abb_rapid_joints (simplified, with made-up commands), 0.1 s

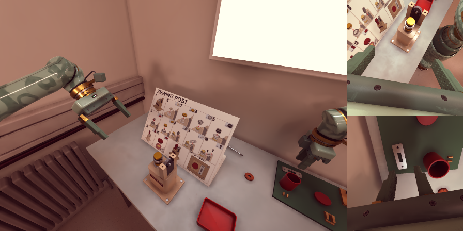R joints 96 71 -98 84 -119 95 -77, 491 -490 96, 0 0 -100, -88 47 0, 34. L joints 95 52 -75 86 159 -108 -36, 505 209 261, -19 -62 -76, -96 29 0, 110. Torso joints 292. Base. Camera 172 3 543, 81 3 -59, 3 -100 0
T_ROB_R: MoveAbsJ [95.8,70.5,-97.7,83.7,-118.5,94.6,-76.9], v10, fine, tool0;
T_ROB_R: g_MoveTo 34.0;
T_ROB_L: MoveAbsJ [94.8,51.8,-74.6,85.9,159.4,-107.5,-35.7], v10, fine, tool0;
T_ROB_L: g_MoveTo 110.0;
Set_torso [292.2];
Set_base [0.0,0.0,0.0];

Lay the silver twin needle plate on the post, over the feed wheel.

T_ROB_R: MoveAbsJ [91.7,68.5,-97.5,78.3,-116.8,89.9,-76.5], v300, fine, tool0;
T_ROB_L: MoveAbsJ [94.8,51.8,-74.6,85.9,159.4,-107.6,-35.7], v10, fine, tool0;
